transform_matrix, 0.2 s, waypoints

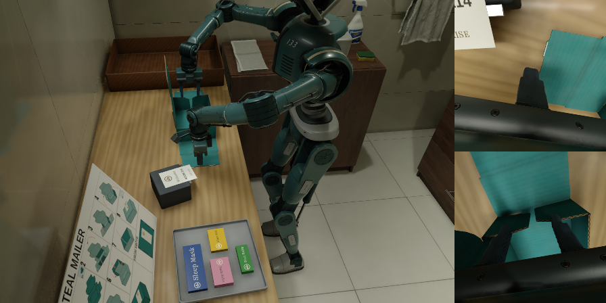R 476 -201 85, 2 1 -100, -100 -1 -2, 61. L 464 209 47, 1 0 -100, 3 -100 0, 0. Base. Camera 505 1235 986, -10 -75 -66, -99 13 1
right matrix: 0.013 -1.000 0.018 0.476 -1.000 -0.013 0.014 -0.201 -0.014 -0.018 -1.000 0.085; gripper: 0.061
left matrix: 1.000 0.027 0.007 0.464 0.027 -1.000 0.000 0.209 0.007 0.000 -1.000 0.047; gripper: 0.000
base: 0.000 0.000 0.000

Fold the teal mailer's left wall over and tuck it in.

right matrix: 0.015 -1.000 0.009 0.471 -1.000 -0.015 0.006 -0.203 -0.006 -0.009 -1.000 0.073; gripper: 0.062
left matrix: 1.000 0.026 -0.011 0.457 0.026 -1.000 0.003 0.205 -0.010 -0.004 -1.000 0.013; gripper: 0.002
